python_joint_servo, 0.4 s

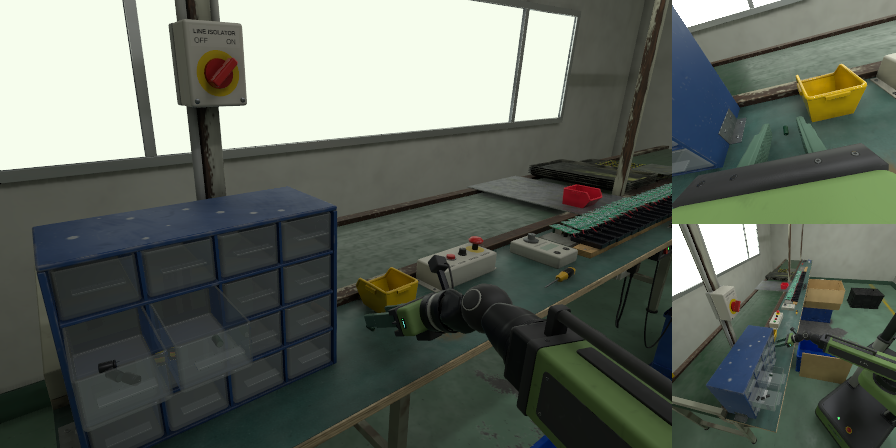R joints 66 20 34 -36 140, 433 -648 46, 63 -61 -48, -69 -72 0, 43. Torso joints 419. Camera 401 89 493, 16 -93 -33, -99 -17 0
arm.servo_j([1.148, 0.020, 0.598, -0.621, 2.449])
arm.gripper.move(0.043)
torso.move(0.419)

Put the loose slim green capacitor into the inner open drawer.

arm.servo_j([1.121, 0.049, 0.470, -0.673, 2.572])
arm.gripper.move(0.036)
